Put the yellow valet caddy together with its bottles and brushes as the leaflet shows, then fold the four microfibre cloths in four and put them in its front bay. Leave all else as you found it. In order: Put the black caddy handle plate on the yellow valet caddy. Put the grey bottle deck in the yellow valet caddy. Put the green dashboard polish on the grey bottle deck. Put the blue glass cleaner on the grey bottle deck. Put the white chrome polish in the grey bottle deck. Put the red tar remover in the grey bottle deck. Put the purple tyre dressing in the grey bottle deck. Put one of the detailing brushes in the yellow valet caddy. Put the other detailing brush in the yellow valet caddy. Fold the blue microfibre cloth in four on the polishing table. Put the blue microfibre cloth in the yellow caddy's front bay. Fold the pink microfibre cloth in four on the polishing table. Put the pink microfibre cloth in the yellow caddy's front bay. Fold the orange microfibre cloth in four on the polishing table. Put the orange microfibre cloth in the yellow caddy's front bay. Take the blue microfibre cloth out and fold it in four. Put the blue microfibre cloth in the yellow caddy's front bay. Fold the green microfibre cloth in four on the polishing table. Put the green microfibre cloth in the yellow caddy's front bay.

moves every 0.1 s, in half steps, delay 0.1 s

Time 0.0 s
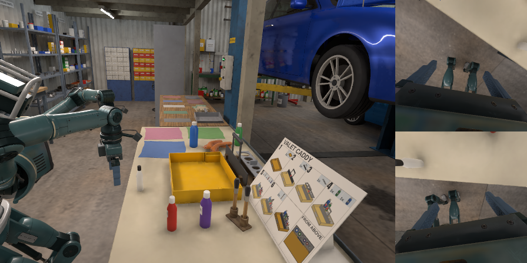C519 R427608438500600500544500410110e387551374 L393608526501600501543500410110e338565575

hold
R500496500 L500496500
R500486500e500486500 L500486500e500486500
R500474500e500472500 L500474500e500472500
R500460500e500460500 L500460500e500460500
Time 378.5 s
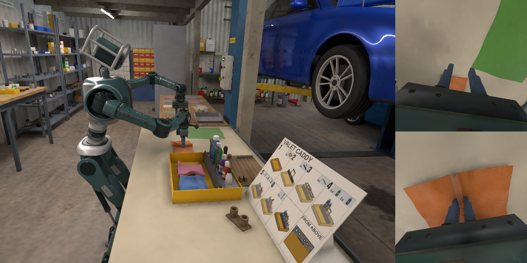C519 R478648611500600500517500401011e455594539 L470616665500600500599500516036e414551713

R500506498500500500495
R500506498500500502495
hold
hold
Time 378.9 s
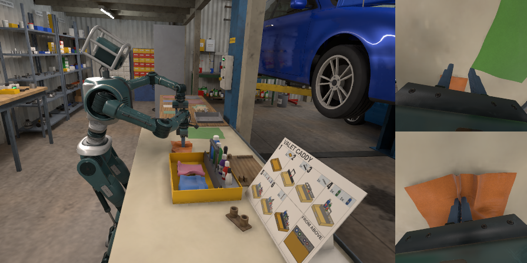C519 R478648611500600501516501401004e455594539 L470616665500600500599500516036e414551713

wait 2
R498486498
R498464498498498500500
R500448500
R500446502
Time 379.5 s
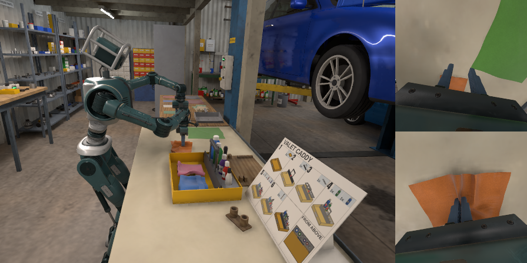C519 R478643610500600500517500401004e456593539 L470616665500600500599500516036e414551713

R500448502
R500448500
R498448500
R500446500
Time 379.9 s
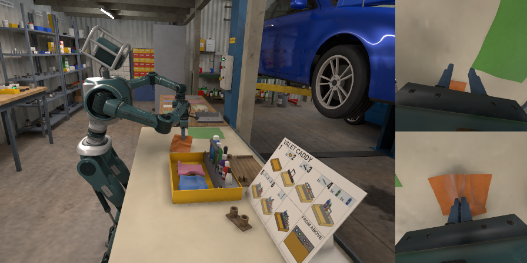C519 R478632611500600500517500402004e457588539 L470616665500600500599500516036e414551713

R500448500e508470501
R500448500e510458499
R502450496e509450493
R501450492e509444491
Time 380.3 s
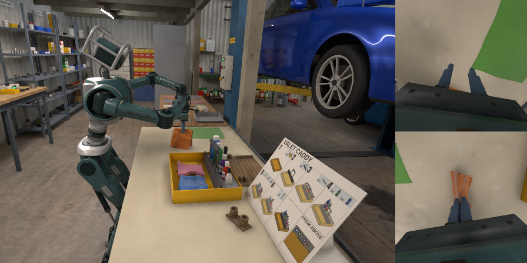C519 R478621611500600500517500401004e459582539 L470616665500600500599500516036e414551713

R501450488e507448487
R503450486e505456487
R504454480e502460482
R505462471500502500500e499462472
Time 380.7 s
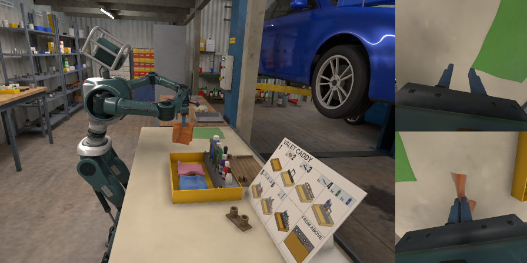C519 R479611608500600500517500402004e461571537 L470616665500600500599500516036e414551713

R507468463e499470464
R508476455
R508482453
R510480453e492480457
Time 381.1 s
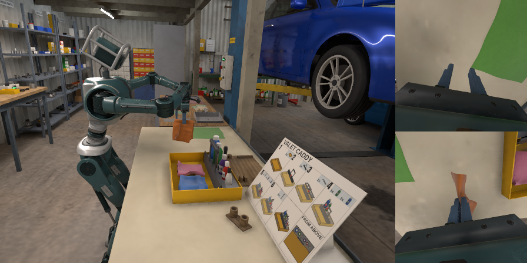C519 R480605600500600500516500401004e460565530 L470616665500600500599500516036e414551713

R507484451e490472453
R507488449e487478451
R507494449
R509496449
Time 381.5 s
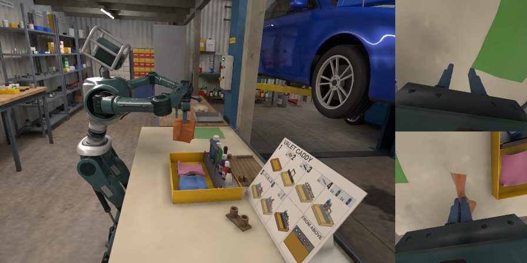C519 R481602589500600500517500401004e458561521 L470616665500600500599500516036e414551713

R509496449
R507496449
R507496449
R508496453
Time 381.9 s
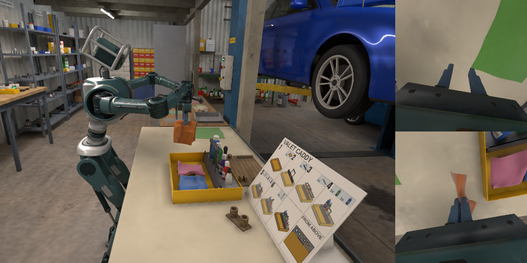C519 R483601579500600500517500401004e455561512 L470616665500600500599500516036e414551713

R505498469
hold
hold
hold
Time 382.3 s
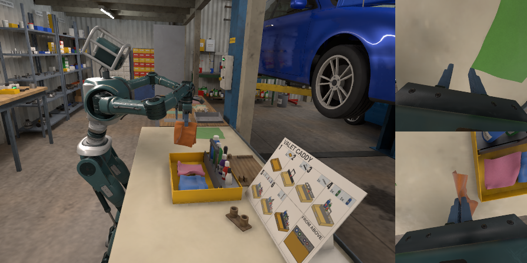C519 R484601573500600499517499401004e453562507 L470616665500600500599500516036e414551713

hold
hold
hold
hold
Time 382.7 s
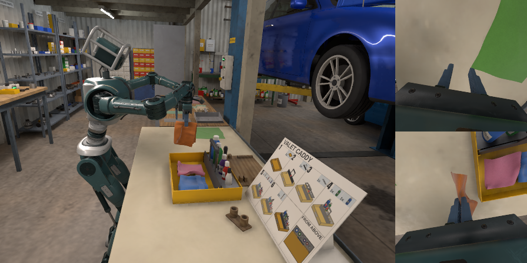C519 R484601574500600499517499401004e453562507 L470616665500600500599500516036e414551713

hold
hold
hold
hold
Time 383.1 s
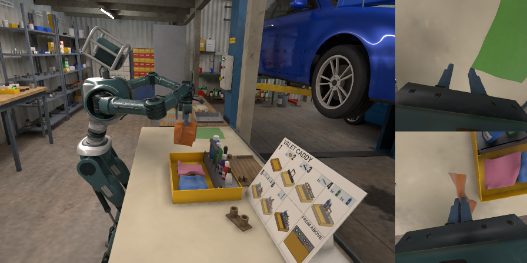C519 R484601574500600499517499401004e453562507 L470616665500600500599500516036e414551713

hold
hold
hold
hold
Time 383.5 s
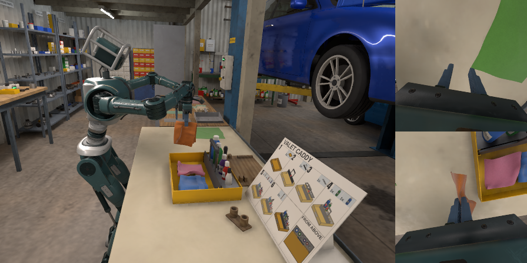C519 R484601574500600499517499401004e453562507 L470616665500600500599500516036e414551713

hold
hold
hold
hold
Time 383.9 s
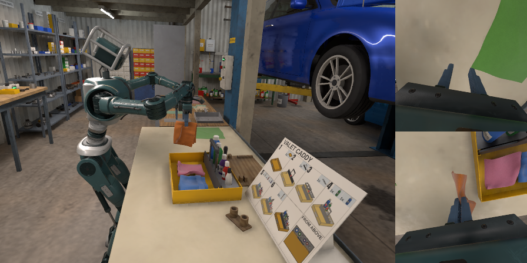C519 R484601574500600499517499401004e453562507 L470616665500600500599500516036e414551713

hold
hold
hold
hold
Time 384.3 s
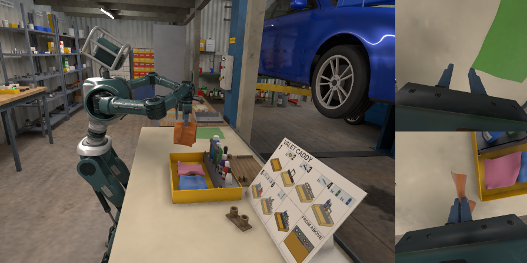C519 R484601574500600499517499401004e453562507 L470616665500600500599500516036e414551713

hold
hold
hold
hold
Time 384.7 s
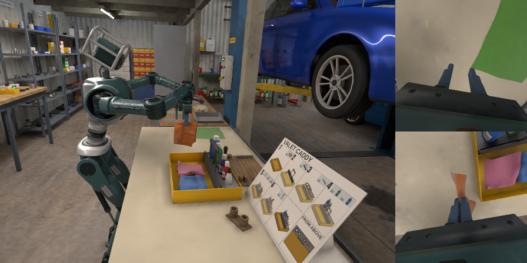C519 R484601574500600499517499401004e453562507 L470616665500600500599500516036e414551713

hold
hold
hold
hold
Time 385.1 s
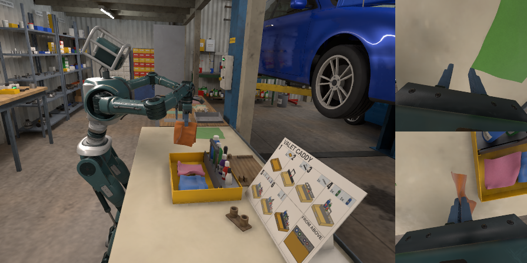C519 R484601574500600499517499401004e453562507 L470616665500600500599500516036e414551713

hold
R503512494
R507526487502500500500
R508534481
R506532481
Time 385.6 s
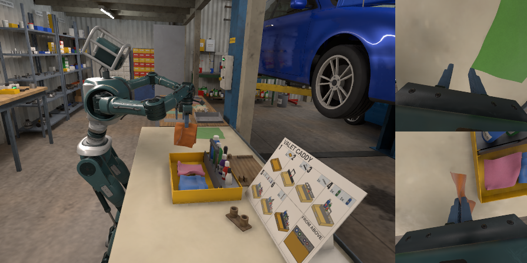C519 R485603572500600500517500401004e452563506 L470616665500600500599500516036e414551713

R506530483
R506530481500500502500
R506528477
R506526473
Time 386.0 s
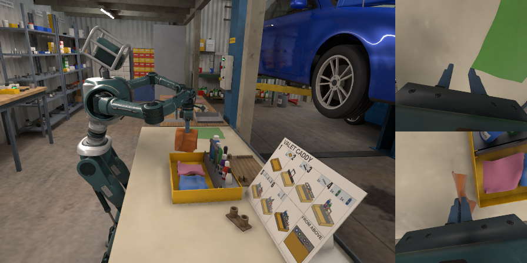C519 R486610569500600500517500401004e451566503 L470616665500600500599500516036e414551713

R506522473
R505518471502500500500
R505512469
R507508465504500500500e484496475
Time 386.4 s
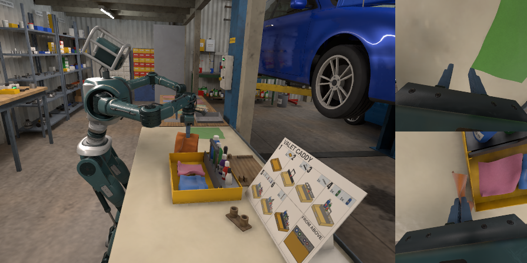C519 R487614563499600501517501401004e448569499 L470616665500600500599500516036e414551713

R507504465
R507504465504500500500
R505506465504500502500
R505504465506500501500
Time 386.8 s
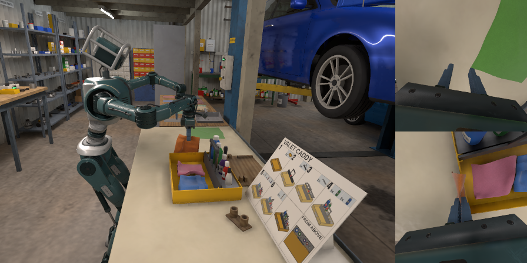C519 R488616556500600503517503401004e444568494 L470616665500600500599500516036e414551713

R507504465508500501500
R507506467508500501500
R507506467508500501500
R505506467508500501500
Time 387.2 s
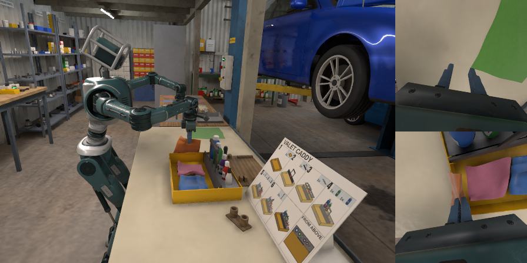C519 R489617549499600508517508402004e440569489 L470616665500600500599500516036e414551713

R505506467510500501500
R505508467510500503500
R507510467512500503500
R507510469512500503500
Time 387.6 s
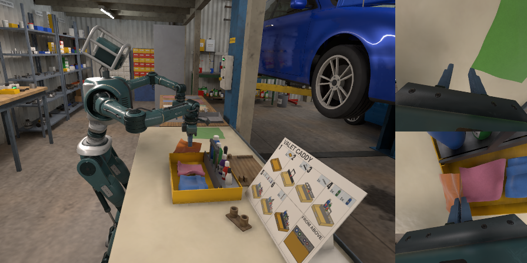C519 R490618542497599515516515403004e436570484 L470616665500600500599500516036e414551713

R505512469512500501500
R505512469512500501500
R505512469512500503500
R505514471512500503500
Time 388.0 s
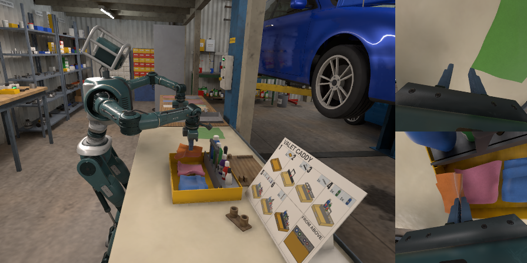C519 R492621535496597524516524404004e431572481 L470616665500600500599500516036e414551713

R505516471514500503500
R504518474512500501500
R504510482
R502504496502500500500
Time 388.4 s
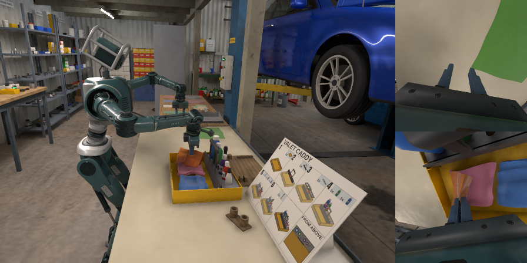C519 R493624529494594533516533407004e428573479 L470616665500600500599500516036e414551713

hold
hold
hold
hold
hold
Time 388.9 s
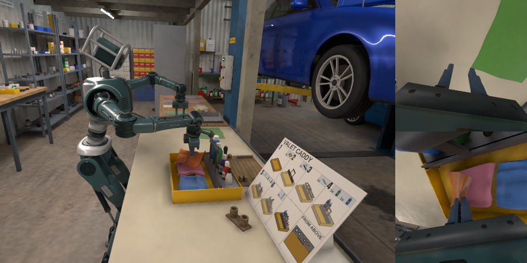C519 R493624529494594534516534407004e428573478 L470616665500600500599500516036e414551713

R501506494506500501500
R503514486510500501500
R502518482512502503500
R502516484512502503500
